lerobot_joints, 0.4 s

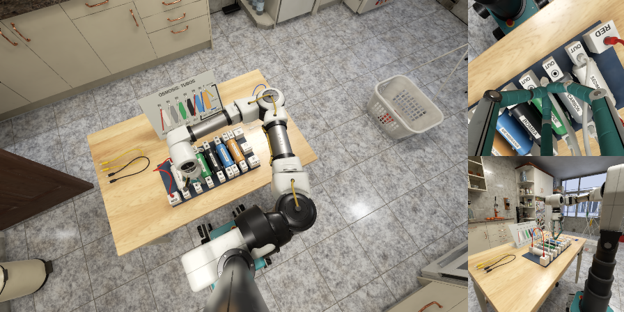R joints 86 26 -93 116 -97 87 -116, 347 13 163, -1 0 -100, 89 45 -1, 0, tips 0 -3 199, 9 2 200, -5 4 200. Torso joints 382. Base. Camera 46 -30 1121, 32 -16 -93, -44 -90 0
{"j1.pos": 85.7, "j2.pos": 25.5, "j3.pos": -93.1, "j4.pos": 116.3, "j5.pos": -96.7, "j6.pos": 87.5, "j7.pos": -115.6, "grip.pos": 0, "thumb_x.pos": 0.0, "thumb_y.pos": -3.1, "thumb_z.pos": 199.3, "index_x.pos": 9.1, "index_y.pos": 1.9, "index_z.pos": 200.2, "middle_x.pos": -4.6, "middle_y.pos": 4.2, "middle_z.pos": 200.4, "t1.pos": 382.4, "forward.pos": 0.0, "left.pos": 0.0, "turn_left.pos": 0.0}

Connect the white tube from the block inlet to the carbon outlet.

{"j1.pos": 84.5, "j2.pos": 24.1, "j3.pos": -93.9, "j4.pos": 114.2, "j5.pos": -98.4, "j6.pos": 86.4, "j7.pos": -116.1, "grip.pos": 14, "thumb_x.pos": 0.0, "thumb_y.pos": 14.6, "thumb_z.pos": 191.6, "index_x.pos": -15.9, "index_y.pos": -9.0, "index_z.pos": 188.7, "middle_x.pos": 19.7, "middle_y.pos": -11.3, "middle_z.pos": 187.8, "t1.pos": 382.4, "forward.pos": 0.1, "left.pos": 0.0, "turn_left.pos": 0.0}
